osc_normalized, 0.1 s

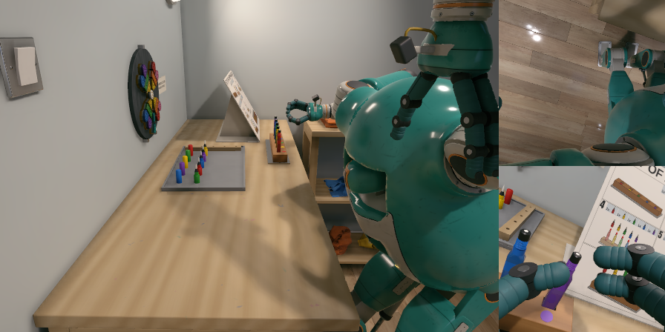R 72 -720 134, 96 -28 -5, -22 -84 50, 17, tips 0 -17 129, 12 16 130, -12 16 131. L 242 285 309, 0 0 -100, 0 -100 0, 126, tips 0 75 145, 12 -74 147, -12 -74 147. Base. Camera 580 645 441, -23 -91 -35, -97 25 0

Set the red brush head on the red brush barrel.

[-0.006, 0.003, 0.001, 0.000, 0.000, 0.000, 0.73, 0.000, 0.000, 0.000, 0.000, 0.000, 0.000, 0.000, 0.000, 0.000, 0.000, 0.000, 0.000, 0.000, 0.000, 0.000, -1.00, 0.000, 0.000, 0.000, 0.000, 0.000, 0.000, 0.000, 0.000, 0.000, 0.000, 0.000, 0.000]
